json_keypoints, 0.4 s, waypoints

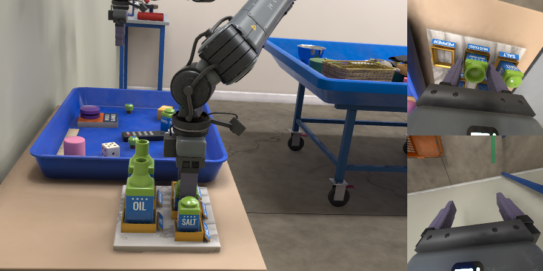R 350 -469 167, 0 0 -100, 0 100 0, 94. L 149 605 51, 0 0 -100, 0 100 0, 56. Base. Camera 220 1375 441, -12 -94 -33, -99 10 8
{"right": {"points": [350.2, -469.2, 287.3, 350.2, -526.2, 167.3, 350.2, -412.2, 167.3]}, "left": {"points": [148.8, 604.7, 170.8, 149.0, 642.9, 50.9, 149.4, 567.1, 50.7]}, "base": [0.0, 0.0, 0.000]}

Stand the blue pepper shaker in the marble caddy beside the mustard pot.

{"right": {"points": [350.4, -469.1, 287.4, 350.4, -526.1, 167.4, 350.4, -412.1, 167.4]}, "left": {"points": [149.3, 581.3, 220.3, 148.1, 621.2, 100.5, 151.4, 542.6, 100.1]}, "base": [0.1, -0.1, 0.000]}
